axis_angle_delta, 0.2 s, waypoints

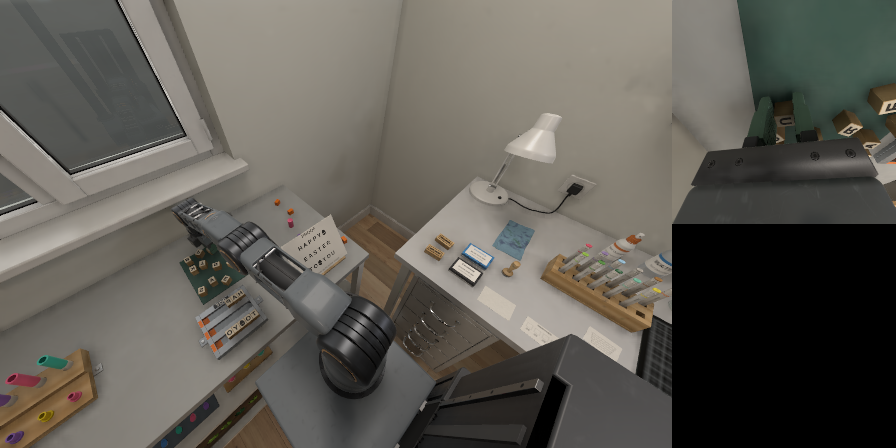R 693 103 28, 0 0 -100, -97 -24 0, 23. Base. Camera -3 113 742, 48 -45 -75, -69 -73 0

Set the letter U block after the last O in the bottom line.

position: -0.1 0.0 2.0; rotation: -0.43 -0.62 -0.65 0.7; gripper: 1.9
base: 0.0 0.0 0.0
